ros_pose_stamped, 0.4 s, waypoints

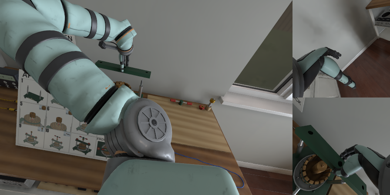R 202 -650 1055, -1 0 -100, -1 -100 0, 33, tips 14 16 105, 18 61 105, 4 61 105. L 396 396 1072, 0 0 -100, -100 0 0, 81, tips 13 10 103, 18 -89 104, 3 -89 105. Base. Head -85 38. Camera 87 -86 1343, -3 -79 -62, -98 -9 17
right_pose: {position: {x: 0.2016, y: -0.6498, z: 1.0551}, orientation: {x: -1.000, y: 0.003, z: 0.004, w: 0.002}}
right_gripper: {position: 0.0326}
right_thumb: {thumb_x: 0.0140, thumb_y: 0.0160, thumb_z: 0.1046}
right_index: {index_x: 0.0178, index_y: 0.0612, index_z: 0.1053}
right_middle: {middle_x: 0.0038, middle_y: 0.0613, middle_z: 0.1055}
left_pose: {position: {x: 0.3961, y: 0.3963, z: 1.0724}, orientation: {x: 0.707, y: -0.707, z: -0.001, w: 0.002}}
left_gripper: {position: 0.0806}
left_thumb: {thumb_x: 0.0127, thumb_y: 0.0103, thumb_z: 0.1033}
left_index: {index_x: 0.0178, index_y: -0.0890, index_z: 0.1043}
left_middle: {middle_x: 0.0035, middle_y: -0.0895, middle_z: 0.1053}
base: {forward: 0.0000, left: 0.0000, turn_left: 0.000}
head: {pan: -1.483, tilt: 0.663}

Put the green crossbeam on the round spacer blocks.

right_pose: {position: {x: 0.2193, y: -0.6555, z: 1.0338}, orientation: {x: -1.000, y: 0.001, z: 0.001, w: 0.000}}
right_gripper: {position: 0.0182}
right_thumb: {thumb_x: 0.0142, thumb_y: 0.0360, thumb_z: 0.0996}
right_index: {index_x: 0.0176, index_y: 0.0482, index_z: 0.1023}
right_middle: {middle_x: 0.0032, middle_y: 0.0537, middle_z: 0.1036}
left_pose: {position: {x: 0.3959, y: 0.3963, z: 1.0725}, orientation: {x: 0.707, y: -0.707, z: 0.000, w: 0.001}}
base: {forward: -0.0001, left: 0.0000, turn_left: 0.000}
head: {pan: -1.482, tilt: 0.663}
